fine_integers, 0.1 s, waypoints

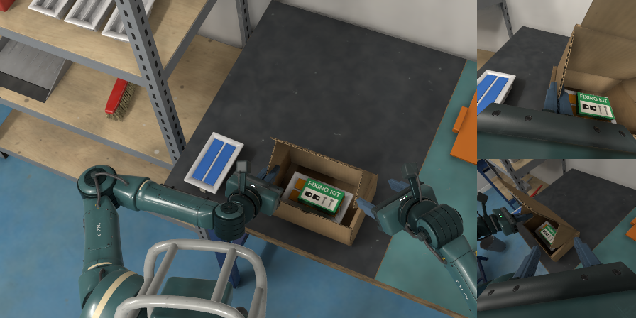R 484 -131 233, 39 65 -65, 84 -54 -2, 66. L 506 116 118, 89 -1 -46, -2 -100 -2, 2. Base. Camera -195 -314 1599, 41 30 -86, 44 -89 -10
48413,-13117,23282,-22193,-12060,-10050,6571,50582,11601,11806,-26787,399,-16303,216,0,0,0

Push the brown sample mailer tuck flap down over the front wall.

53006,-12256,26200,-19206,-14714,-8000,6570,50647,11589,11697,-26759,323,-16212,0,57,-6,-5
